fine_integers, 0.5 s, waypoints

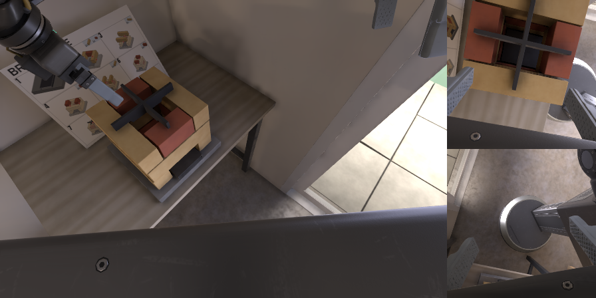R 320 -214 1246, -41 -21 -89, -90 25 35, 110. L 444 220 1077, 20 -21 -96, -72 -69 0, 110. Base. Camera 115 -5 1380, 47 -4 -88, -8 -100 0
32001,-21424,124597,16843,-20814,-1350,11000,44403,22005,107712,27557,-11798,4099,11000,0,0,0

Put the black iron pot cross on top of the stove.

done
